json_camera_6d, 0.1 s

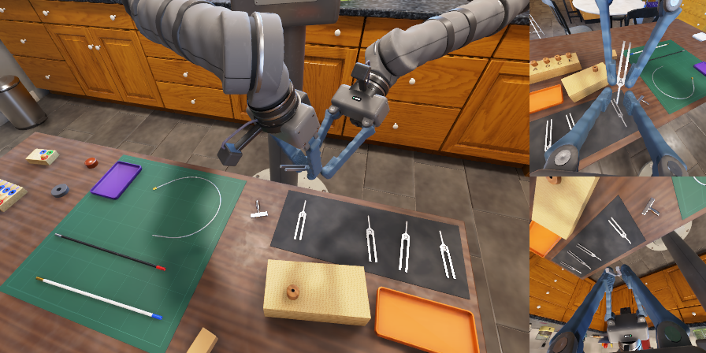R 78 -19 507, 38 47 80, -67 -45 59, 14. L 107 -21 537, -55 84 2, -67 -45 59, 24. Camera 557, -5 -67 -74
{"right": {"position": [0.078, -0.019, 0.507], "rotation": [-0.631, 0.762, -0.143, -0.673, -0.448, 0.588], "gripper": 0.014}, "left": {"position": [0.107, -0.021, 0.537], "rotation": [-0.498, -0.310, -0.810, -0.672, -0.453, 0.586], "gripper": 0.024}}

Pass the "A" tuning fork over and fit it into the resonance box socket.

{"right": {"position": [0.077, -0.017, 0.505], "rotation": [-0.625, 0.763, -0.168, -0.687, -0.434, 0.583], "gripper": 0.000}, "left": {"position": [0.111, -0.024, 0.538], "rotation": [-0.497, -0.310, -0.811, -0.673, -0.452, 0.585], "gripper": 0.036}}
